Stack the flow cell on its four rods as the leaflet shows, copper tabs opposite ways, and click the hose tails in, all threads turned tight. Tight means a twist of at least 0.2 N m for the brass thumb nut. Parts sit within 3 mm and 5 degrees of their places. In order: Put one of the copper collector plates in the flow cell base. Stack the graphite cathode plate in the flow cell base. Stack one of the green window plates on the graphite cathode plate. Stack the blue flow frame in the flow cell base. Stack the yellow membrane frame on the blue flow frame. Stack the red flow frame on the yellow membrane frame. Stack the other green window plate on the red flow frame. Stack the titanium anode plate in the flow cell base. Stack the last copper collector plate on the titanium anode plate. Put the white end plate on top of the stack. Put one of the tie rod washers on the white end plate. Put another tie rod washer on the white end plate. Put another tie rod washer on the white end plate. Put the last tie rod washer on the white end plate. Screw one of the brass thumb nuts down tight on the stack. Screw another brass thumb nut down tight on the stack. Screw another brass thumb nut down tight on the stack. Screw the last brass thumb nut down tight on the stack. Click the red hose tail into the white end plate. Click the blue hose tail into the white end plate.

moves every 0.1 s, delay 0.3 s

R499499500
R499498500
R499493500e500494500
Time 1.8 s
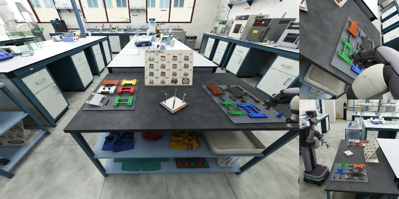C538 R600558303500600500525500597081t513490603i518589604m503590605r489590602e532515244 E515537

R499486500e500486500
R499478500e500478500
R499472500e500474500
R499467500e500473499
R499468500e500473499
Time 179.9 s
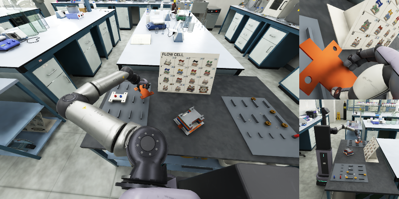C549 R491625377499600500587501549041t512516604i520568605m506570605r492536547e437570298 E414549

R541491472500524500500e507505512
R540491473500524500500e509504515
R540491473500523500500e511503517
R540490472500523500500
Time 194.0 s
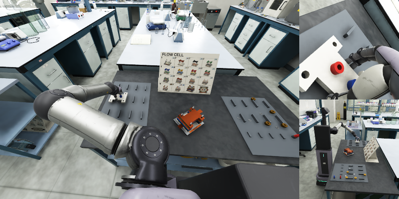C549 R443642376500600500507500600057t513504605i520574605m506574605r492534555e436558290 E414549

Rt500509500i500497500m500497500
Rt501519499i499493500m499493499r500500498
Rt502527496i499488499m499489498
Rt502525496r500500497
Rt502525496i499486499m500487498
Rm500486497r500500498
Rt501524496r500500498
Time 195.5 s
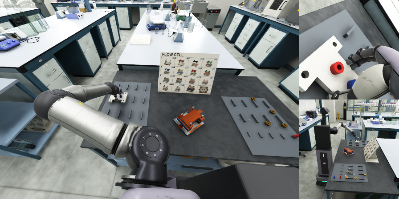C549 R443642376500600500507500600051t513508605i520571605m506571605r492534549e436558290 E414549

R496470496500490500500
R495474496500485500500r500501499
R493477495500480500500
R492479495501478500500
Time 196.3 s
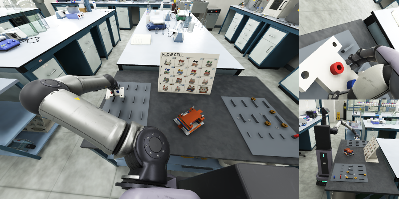C549 R439628374500600500482500598051t513508605i520571606m506571605r492536547e439547288 E414549

R489477493500479500500
R492483495500485500500
hold
hold
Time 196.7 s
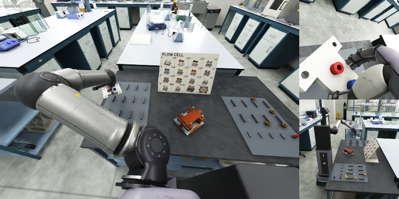C549 R436621372500600501456499590051t513508605i520571606m506571605r492536546e441542287 E414549

hold
hold
B498500500
B493502500
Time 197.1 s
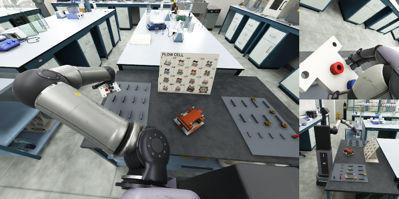C549 R434618372500600501447499585051t513508605i520571606m506571605r492536546e442540287 E414549

B486504500
R503497498 B478506500
B470508500
B462511500
B456512501
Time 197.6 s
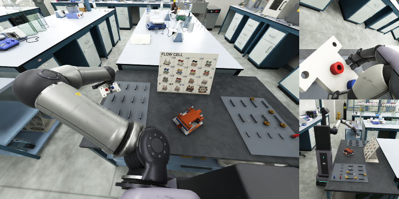C549 R435619371500600500447500585051t513508605i520571606m506571605r492536546e443540287 E414549

B451513501
B446515500
B441517500
B437517500
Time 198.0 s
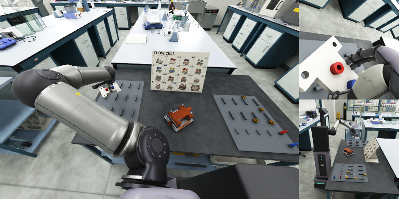C549 R435618371500600501447499585051t513508605i520571606m506571605r492536546e443540287 E414549

B435518501
B433519501
B431519500
B430519500
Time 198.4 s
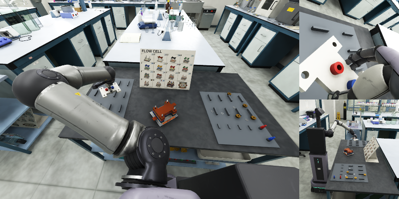C549 R435618372500600501447499585051t513508605i520571606m506571605r492536546e443540287 E414549

B431519500
B433518501
B436517501
B439517500
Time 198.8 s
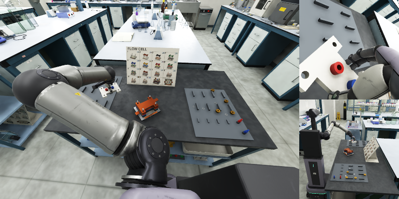C549 R435618372500600501447499585051t513508605i520571606m506571605r492536546e442540287 E414549

B443516500
B448515500
B453513501
B459511501
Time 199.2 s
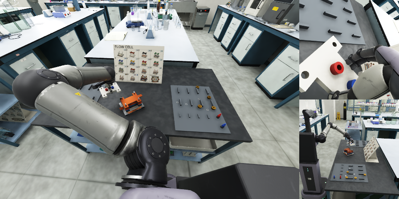C549 R434618372500600501447499585051t513508605i520571606m506571605r492536546e442540287 E414549

B466509500
B473507500
B481505500
B488503500
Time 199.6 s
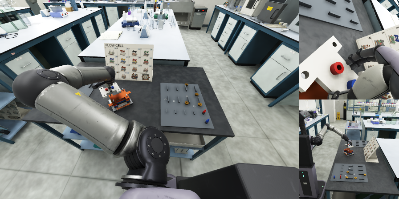C549 R434618372499600501447499585051t513508605i520571606m506571605r492536546e442540288 E414549

hold
hold
hold
hold
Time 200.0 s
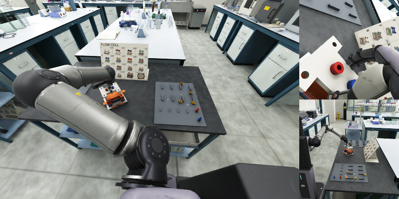C549 R434618372499600501447499585051t513508605i520571606m506571605r492536546e442540288 E414549

hold
R502499499
R504503501
R506508503
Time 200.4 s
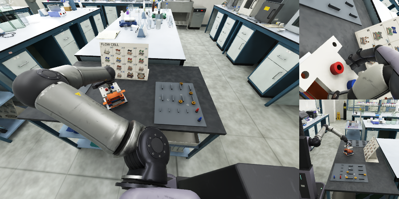C549 R435618372500600501447499585051t513508605i520571606m506571605r492536546e442540287 E414549

R506511502
R504511501500501500500
R502508499
hold
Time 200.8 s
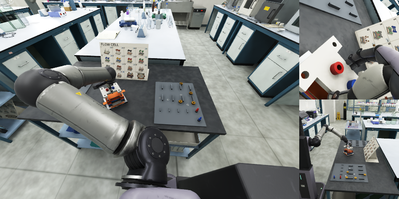C549 R435619372500600501447499585051t513508605i520571606m506571605r492536546e442541288 E414549

hold
hold
hold
hold
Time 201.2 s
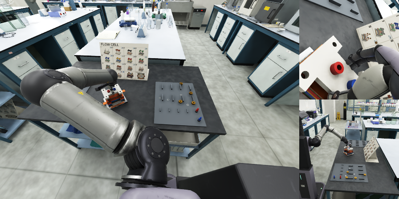C549 R436623373500600500448499585051t513508605i520571606m506571605r492536546e442542290 E414549

hold
R500498500
hold
R500499500
R500500499
R500501499
R500501499
R500501499
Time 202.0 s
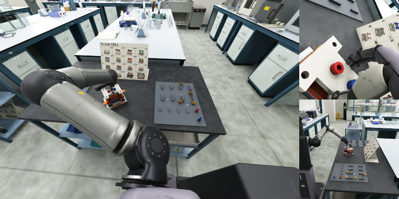C549 R436623373500600501448499585051t513508605i520571606m506571605r492536546e442542290 E414549

R500501499
hold
hold
hold
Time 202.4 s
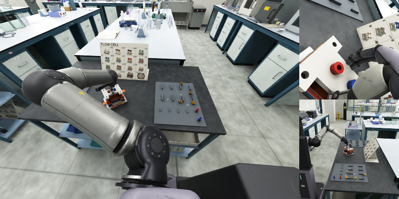C549 R436624373500600501448499585051t513508605i520571606m506571605r492536546e442543290 E414549

R501505498
R501510498
R501513498
R500511499
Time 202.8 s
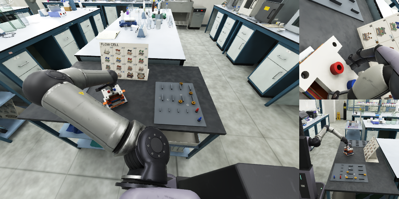C549 R436624373500600501448499585051t513508605i520571606m506571605r492536546e442543290 E414549

R500507499
R500505499
hold
R501501499t501519498i500490499m499490498
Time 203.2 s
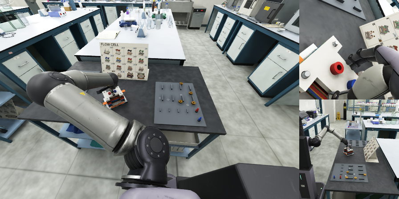C549 R436628373500600501448499585051t513508605i520571606m506571605r492536546e441545291 E414549

Rt500506500i500497500m500497500
Rt500499500i500501500m500501500
Rt500498500i500502500m500502500
Rt500497500i500503500m500503500
Rt500496500i500504500m500504500
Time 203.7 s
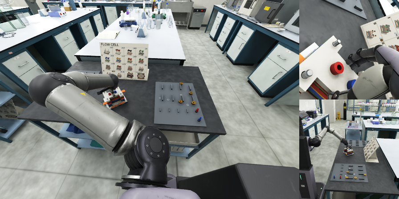C549 R436630373500600501448499585052t512507605i520571605m506571606r492536546e441546292 E414549

Rt500495500i500505500m500505500r500499504
Rt500497500i500503500r500498506
R500498499r500498507
R500497499
R500495499r500500503
R500493499r500500502
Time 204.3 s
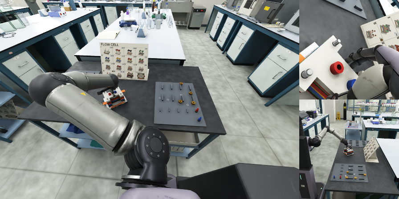C549 R436630373500600501448499585064t513501605i520577606m506577606r492535549e441546292 E414549

R500492499
hold
hold
hold
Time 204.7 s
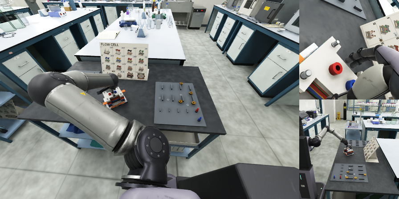C549 R436629373500600501448499585064t512501605i520577606m506578606r492534554e441545292 E414549

hold
R501488499
R501479499
R501479499
hold
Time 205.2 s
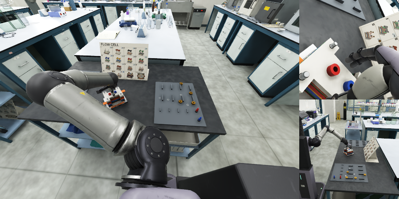C549 R436627373500600501448499585064t512501605i520577606m506578606r492534555e442545292 E414549

R500495499
hold
hold
hold
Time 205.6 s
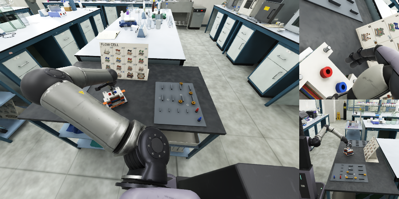C549 R436622373500600501448499585064t512501605i520577606m506578606r492534555e443541290 E414549

Ri499501500m500499500
Rt500497500i498504500m499489498
Rt500493500i495508500m498470485
Rt500490499i494510499m499463469
Rt500491498i494508498m501471460
hold
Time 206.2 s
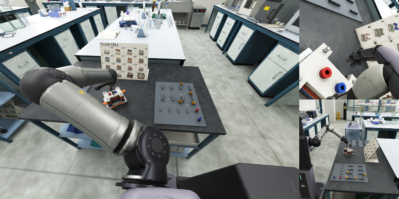C549 R436622373500600501448499585064t512500605i519578606m505576605r492534555e443541290 E414549

Ri499502499
hold
hold
R515498500500502500500t501509500i500493501e500500501
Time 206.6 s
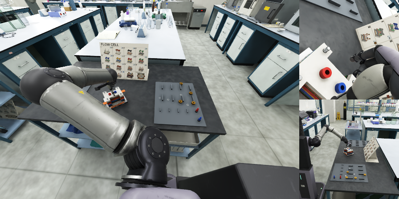C549 R436622373500600501448499585060t512490603i513588604m505538567r492534555e443541290 E414549

R531497501500505500500t501514496i500486495
R549497503500510500500t500516490i500483489
R559497503500513500500t500513487i500487487
R565498504500514500500t500511490i500491491
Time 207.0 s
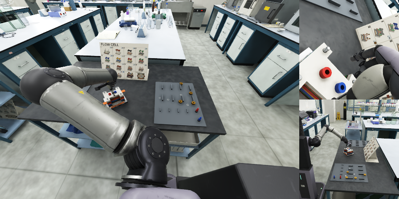C549 R437622373500600501448499586059t512491603i513588604m505537563r492534555e443541290 E414549

R567499504500515500500t501511495i501490497e512498518
R567502504500515500500t501511498i501490499e512502521
R567505503500514500500t500501499i501496499m500500499
R566508503500514500500t500505499i501494498m500500498r500500498
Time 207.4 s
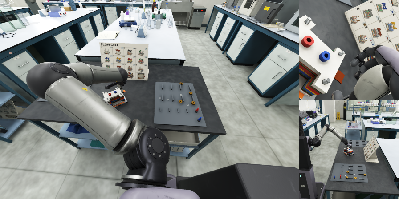C549 R455621374500600501460499591031t513509592i513568592m505537563r492534555e446539294 E414549

R565512503500514499500t499500500i500499500m500499500r500500501
R565515504500514499500t500501500r500500501
R565517504500513499500t501502500m500500501r500500501
R565517504500513500500t501503499i501496499m500500499
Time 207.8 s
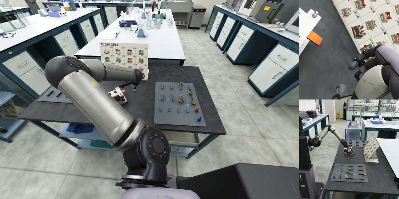C549 R477622376499600500475499597020t514516590i514560591m505537562r492534555e450540302 E414549

R564517504500514500500t500502500i500500501m500501500
R562517504500514500500t500503499i501496499m500500499
R557518503500513500500t500500501i500502501m500500501
R544521502500509500500
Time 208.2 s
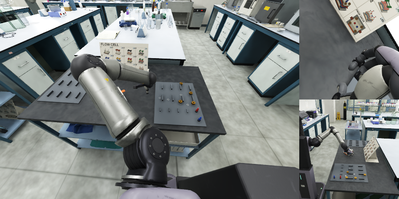C549 R499628378500600500491500600016t514519590i514558591m505536562r492534556e458544313 E414549

R528523500500506499500
R514517500i499501500
R505509499
R501502499501500500500
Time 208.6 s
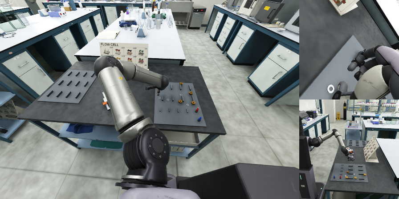C549 R518635379499600500505500600014t514521590i515558592m505537562r492534555e467550322 E414549

hold
hold
hold
R499508499502500500500
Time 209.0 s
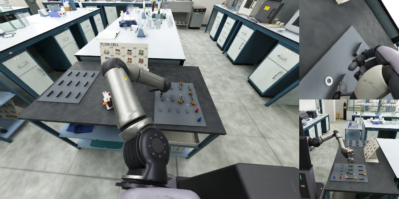C549 R521639379500600500508500600015t514520591i514559592m505537563r492534555e470553325 E414549

R499516498503500500500
R499521498503500500500
R499520498
R499519499
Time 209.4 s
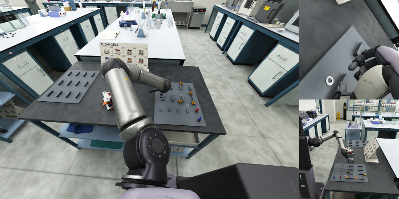C549 R521640379500600501508499600015t514520591i514559592m505537563r492534555e470553325 E414549

R499517499
R500512499
hold
hold
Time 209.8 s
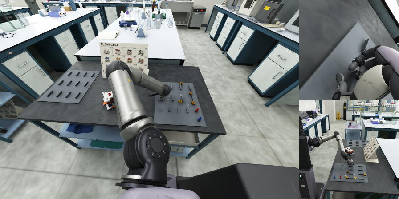C549 R521647379500600503507497600015t514520591i514559592m505537563r492534555e472557327 E414549

hold
Rt500504500i500496500
Rt500505500i500495500
hold
Ri500495500
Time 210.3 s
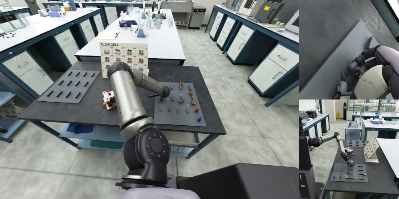C549 R521650379500600503507497600015t514521590i514559592m505537563r492534555e473558328 E414549

Ri500495500
Rt500501500
Rt500502500i500495500
Rt500503500i500495500
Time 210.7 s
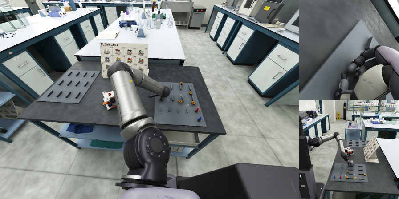C549 R521650379500600503507497600008t514525590i515554591m505537563r492534555e473558328 E414549

hold
R499501499t500500499i500499499m500500499
Rt501502498i501497498m500500497r500500498
R499501499
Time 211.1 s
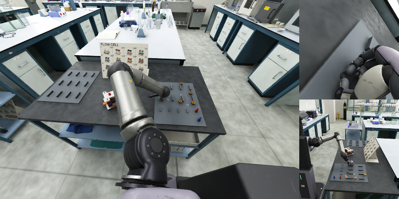C549 R521650379500600503507497600004t514526591i515549592m506537563r492534555e473558328 E414549

Rt501504499i501496499m500500497r500500497
R500499499m500500497
hold
R500500499m500500497r500500498
